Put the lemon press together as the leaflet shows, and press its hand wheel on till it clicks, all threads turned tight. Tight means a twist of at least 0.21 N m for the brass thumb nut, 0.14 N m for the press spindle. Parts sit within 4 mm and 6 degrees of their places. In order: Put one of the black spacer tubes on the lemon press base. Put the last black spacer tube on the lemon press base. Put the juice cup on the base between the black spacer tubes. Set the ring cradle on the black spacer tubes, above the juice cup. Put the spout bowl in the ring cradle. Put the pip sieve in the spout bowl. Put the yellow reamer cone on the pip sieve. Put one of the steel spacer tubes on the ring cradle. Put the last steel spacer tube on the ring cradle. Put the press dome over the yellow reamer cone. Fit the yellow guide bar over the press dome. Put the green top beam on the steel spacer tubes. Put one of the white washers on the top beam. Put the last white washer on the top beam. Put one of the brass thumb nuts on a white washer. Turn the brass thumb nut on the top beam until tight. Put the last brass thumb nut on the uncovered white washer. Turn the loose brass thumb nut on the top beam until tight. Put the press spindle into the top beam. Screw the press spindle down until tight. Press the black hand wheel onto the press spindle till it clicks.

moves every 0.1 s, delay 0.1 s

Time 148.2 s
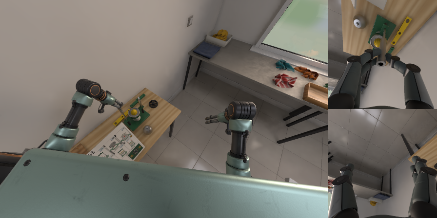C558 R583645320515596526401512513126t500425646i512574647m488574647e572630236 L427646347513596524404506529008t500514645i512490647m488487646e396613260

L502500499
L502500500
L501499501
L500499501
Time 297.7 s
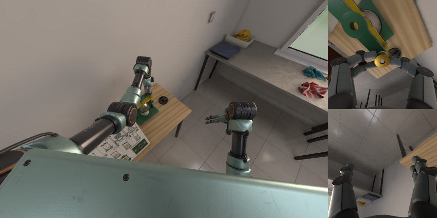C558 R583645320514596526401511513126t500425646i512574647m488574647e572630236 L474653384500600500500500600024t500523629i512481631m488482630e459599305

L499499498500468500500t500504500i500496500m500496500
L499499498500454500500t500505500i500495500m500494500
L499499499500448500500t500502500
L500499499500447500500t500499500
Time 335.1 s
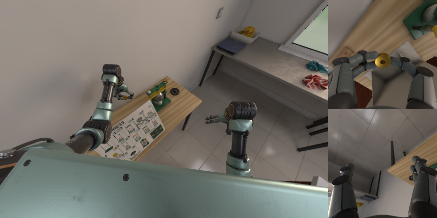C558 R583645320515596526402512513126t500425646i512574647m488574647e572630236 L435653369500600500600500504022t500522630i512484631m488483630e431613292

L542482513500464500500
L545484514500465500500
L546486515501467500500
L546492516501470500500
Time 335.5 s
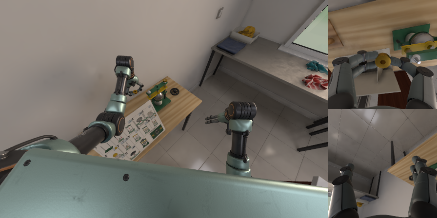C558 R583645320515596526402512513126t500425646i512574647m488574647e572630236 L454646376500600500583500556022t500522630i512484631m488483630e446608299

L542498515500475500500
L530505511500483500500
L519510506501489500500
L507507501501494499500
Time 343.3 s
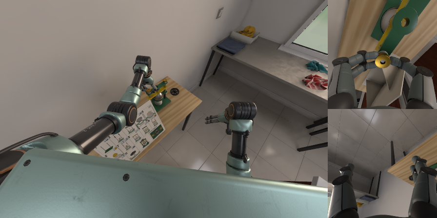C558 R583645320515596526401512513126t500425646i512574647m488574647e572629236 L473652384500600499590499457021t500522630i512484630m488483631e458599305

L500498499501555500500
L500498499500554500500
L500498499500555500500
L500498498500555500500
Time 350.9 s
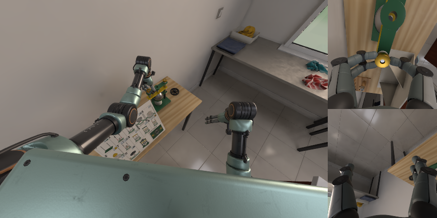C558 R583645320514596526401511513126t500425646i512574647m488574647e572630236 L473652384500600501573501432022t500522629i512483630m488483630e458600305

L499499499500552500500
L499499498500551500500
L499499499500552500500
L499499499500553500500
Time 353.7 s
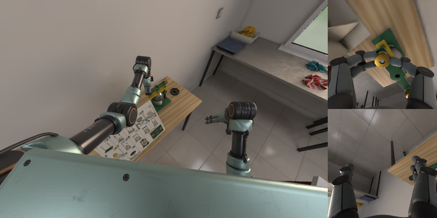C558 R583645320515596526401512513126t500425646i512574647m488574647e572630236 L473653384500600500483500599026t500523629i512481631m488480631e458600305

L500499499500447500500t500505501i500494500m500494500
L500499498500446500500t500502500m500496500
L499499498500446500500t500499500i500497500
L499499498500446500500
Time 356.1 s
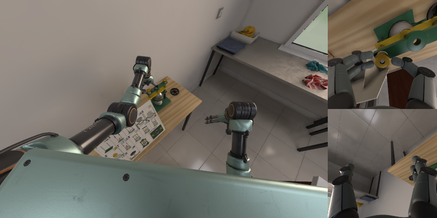C558 R583645320514596526401512513126t500425646i512574647m488574647e572630236 L473653383500600500593500536035t500526630i512475631m488475631e458600305

L500498499500445500500
L499499499500449500500
L500499499500469500500
L499499498500489500500
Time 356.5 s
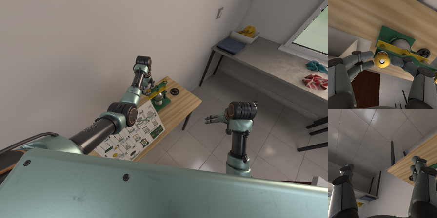C558 R583645320514596526401512513126t500425646i512574647m488574647e572630236 L473653384500600500543500590035t500526630i512475631m488475631e458600305

hold
hold
L500499499500501500500t500496500i500504500m500504500
L500499499500502500500t500495500i500505500m500505500
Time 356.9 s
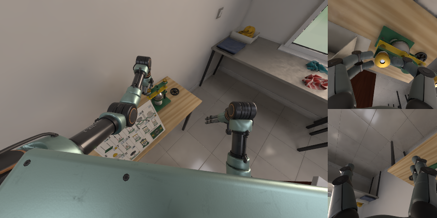C558 R583645320514596526401512513126t500425646i512574647m488574647e572630236 L473653383500600500539500592035t500526630i512475631m488475631e458600305

L500499499500502500500i500505500m500505500
L499499498500503500500t500502500i500505500m500505500
L499499498500505500500i500505500m500505500
L499499498500508500500i500505500m500505500
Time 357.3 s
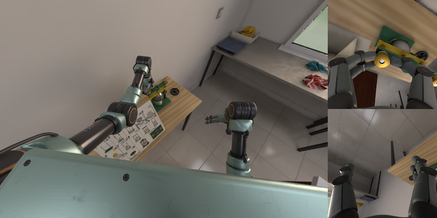C558 R583645320514596526401512513126t500425646i512574647m488574647e572629236 L473653383500600500543500590027t500524630i512480631m488481631e458600305

L500499499500517500500t500498499i500501499m500501499
L500499500500526500500t500495498i500502498m500502498
L500499500500538500500t500492497i500505497m500504497
L499499500500547499500t500492497i500506497
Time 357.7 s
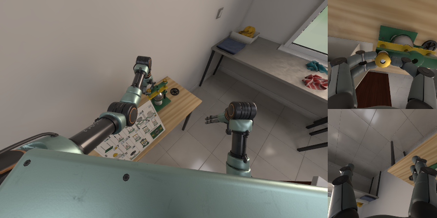C558 R583645320515596526401512513126t500425646i512574647m488574647e572630236 L473653384499600500569501572024t500523629i512481631m488483630e459599306

L499498499500551499500t500493498i500508498m500506498
L499498499501552500500m500507498
L500499499500552500500
L500499499500551500500t500493497i500507497
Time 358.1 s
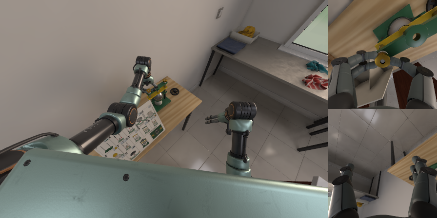C558 R583645320514596526401512513126t500425646i512574647m488574647e572630236 L473653383500600500600500504022t500522629i512483631m488484630e458600305

L500499499500553500500
L500499499500552500500
L500499499500552500500
L500499499500552500500
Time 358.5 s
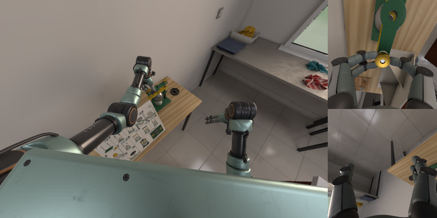C558 R583645320515596526401512513126t500425646i512574647m488574647e572630236 L473653383500600500573501432022t500522629i512483631m488484630e459600305

L500499499499552500500
L500499498499552500500
L500499498500552500500
L500499498500552500500
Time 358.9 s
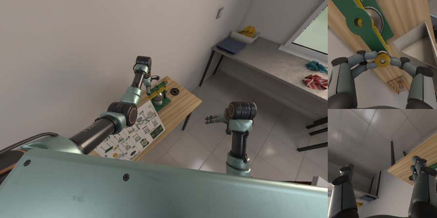C558 R583645320515596526401512513126t500425646i512574647m488574647e572630236 L473653383500600500503500400022t500522629i512483631m488484630e459600305

L500499498500552500500
L500499498500551500500
L499499498500552500500
L499499498499553500500
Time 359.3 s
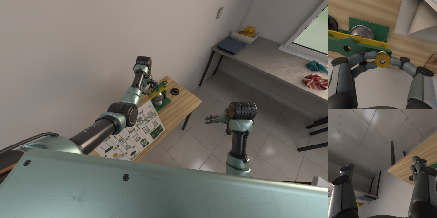C558 R583645320514596526401512513126t500425646i512574647m488574647e572629236 L473653383500600500432500426022t500522629i512483631m488484630e459600305

L499499498499552500500
L499499498500552500500
L499499498500553500500
L499499498500552500500
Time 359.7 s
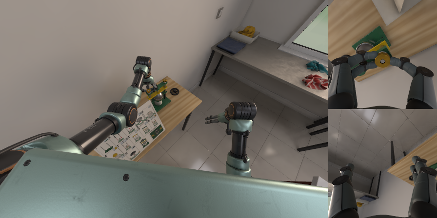C558 R583645320514596526401511513126t500425646i512574647m488574647e572629236 L473653383500600500400500497021t500522629i512483631m488484630e458600305

L499499499500551500500
L499499499500551500500
L499499499500552500500
L499499499500552500500
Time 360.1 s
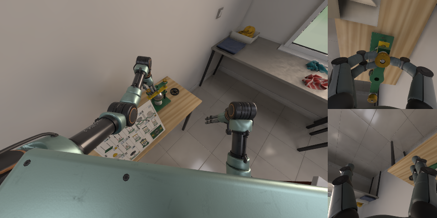C558 R583645320514596526401511513126t500425646i512574647m488574647e572630236 L473653383500600500427500569021t500522629i512483631m488484630e458599305

L499499499500551499500
L499499499500548499500
L499499499501530500500
hold
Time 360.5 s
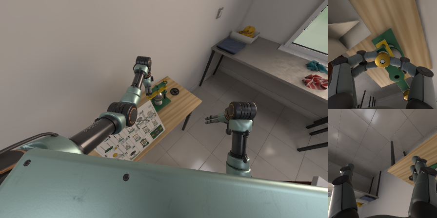C558 R583645320514596526401512513126t500425646i512574647m488574647e572630236 L473653383500600500490500600021t500522629i512483631m488484630e458600305

hold
L499499499500500500500
L499499499500501500500t500495498i500505498m500504498
L499499499500504500500t500498499i500502499m500502499
L499499499500506500500t500501500i500499500m500499500
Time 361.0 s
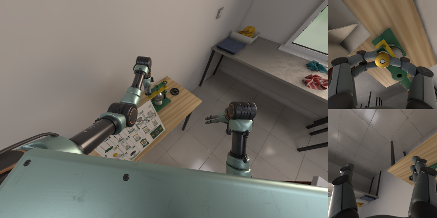C558 R583645320514596526401511513126t500425646i512574647m488574647e572630236 L473653383500600500495500600022t500522629i512483631m488484630e459600305

L499499499500498500500t500502500i500498500m500498500
L499499499500486499500t500503500i500497500m500497500
L499499499500468499500t500504500i500496500m500496500
L499499499500453500500t500505500i500493500m500492500
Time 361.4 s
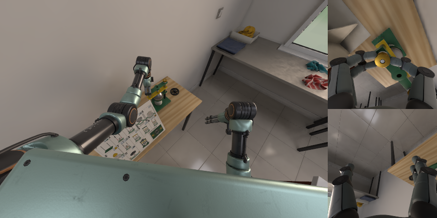C558 R583645320514596526401511513126t500425646i512574647m488574647e572630236 L473653383500600500490500599026t500524629i512480631m488481631e458600305

L499499499500447500500t500502500i500495499
L500499499500446500500m500496500
L500499498500447500500t500499500
L500499498500445500500
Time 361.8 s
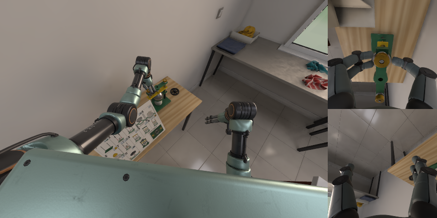C558 R583645320514596526401512513126t500425646i512574647m488574647e572630236 L473653384500600500425500566036t500528629i512475630m488474631e458600305

L499499499500446500500
L499499499500447500500i500501500
L500499499500447500500
L500499498500445500500
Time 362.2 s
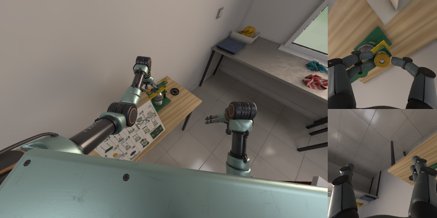C558 R583645320514596526401512513126t500425646i512574647m488574647e572630236 L473653384500600500401500489035t500527629i512474630m488474631e458600305

L500498499500446500500
L499498499500447500500
L499499499500446500500
L499499498500446500500
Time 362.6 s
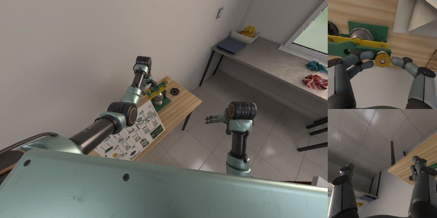C558 R583645320514596526401512513126t500425646i512574647m488574647e572630236 L473653384500600500441500419035t500527629i512475630m488474631e458599305

L499499498500445500500
L500499499500446500500
L500499499500446500500
L500498499501446500500
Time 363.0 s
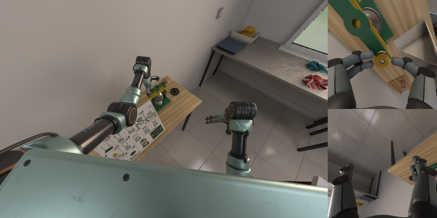C558 R583645320515596526401512513126t500425646i512574647m488574647e572630236 L473653383500600499519499402035t500527629i512475630m488474631e458599305

L499499498500446500500
L500499498500446500500
L499499499500446501500
L500499499500446500500
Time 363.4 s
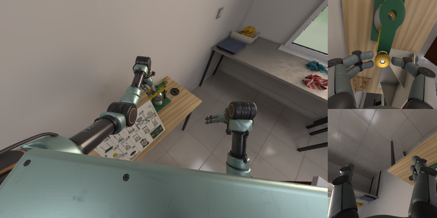C558 R583645320514596526401512513126t500425646i512574647m488574647e572630236 L473653383500600500585500447035t500527629i512475630m488474631e458600305

L500499499500446500500
L499499498500446500500
L499498499500445500500
L499499499500445500500
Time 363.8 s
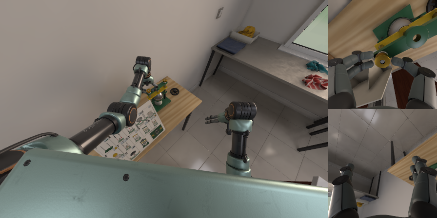C558 R583645320514596526401512513126t500425646i512574647m488574647e572630236 L473653383500600500597500525035t500527629i512475630m488474631e458600305

L500499499500446501500
L500499498500449501500
L500498498500469500500
hold
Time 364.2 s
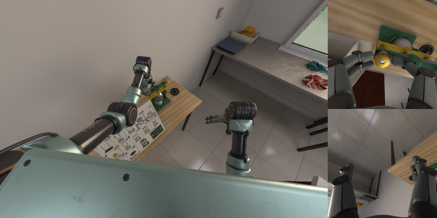C558 R583645320515596526401512513126t500425646i512574647m488574647e572630236 L473653383500600500548500588035t500527629i512475630m488474631e458600305

L499499499
L499499499500500500500
L499499499
Lt500496500i500504500m500504500
Lt500495500m500505500
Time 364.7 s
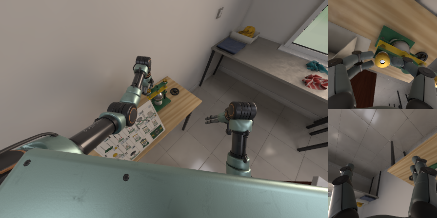C558 R583645320514596526401512513126t500425646i512574647m488574647e572630236 L473653383500600499540500592035t500527629i512475630m488474631e458600305

L500499499500501500500i500504500m500505500
L500499499500502500500t500502500i500504500m500505500
L499499498500503500500i500504500m500505500
L499499498501505500500i500504500m500505500
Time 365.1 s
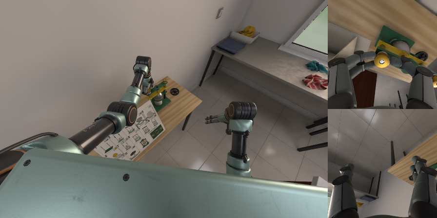C558 R583645320514596526401512513126t500425646i512574647m488574647e572630236 L473653384500600499541501591027t500523629i512479630m488479631e458599305

L499499498501508500500i500504500m500499500
L500499499500517500500t500498500i500500501m500501499
L500499500500527500500t500495499i500502499m500503499
L500499500500538500500t500493498i500503498m500505498
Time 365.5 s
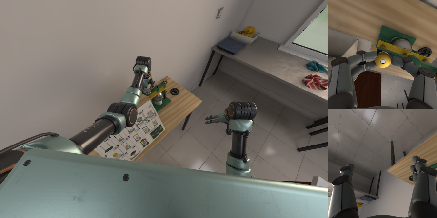C558 R583645320515596526401512513126t500425646i512574647m488574647e572630236 L473653383500600500555500584027t500526629i512482631m488481631e458600305

L500499499500547500500t500496499i500503498m500503499
L500499499500551500500t500497499m500503499
L500499499500552499500t500496498i500504498m500504498
L500499499500552499500
